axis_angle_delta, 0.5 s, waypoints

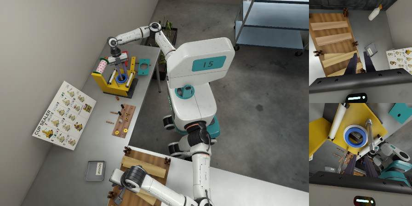R 417 -338 189, -6 49 -87, -99 -11 1, 32. L 484 378 308, 51 0 -86, 75 -50 44, 25. Base. Camera 231 449 1209, 1 -46 -89, -98 16 -9

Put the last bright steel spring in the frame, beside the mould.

right position: 1.0 17.0 -1.3; rotation: 0.11 -0.20 0.97 1.6
left position: 0.0 0.0 0.0
base: 0.0 0.0 0.0
